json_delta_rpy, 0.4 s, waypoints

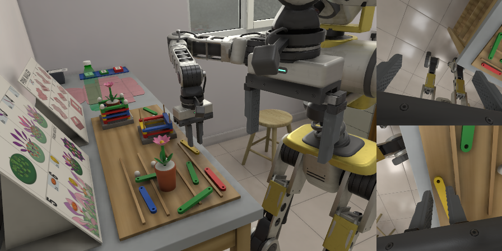R 307 -255 936, 0 0 -100, 98 -21 0, 21. L 447 140 1152, 0 0 -100, 0 -100 0, 110. Base. Camera 770 339 1355, -54 -72 -43, -78 62 -7

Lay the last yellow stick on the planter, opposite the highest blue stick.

{"right": {"position": {"x": -0.8, "y": -7.8, "z": 2.0}, "rotation": {"roll": -0.2, "pitch": 0.3, "yaw": 8.5}}, "left": {"position": {"x": 0.1, "y": -0.2, "z": 0.3}}, "base": {"forward": -0.1, "left": 0.0, "turn_left": 0.0}}
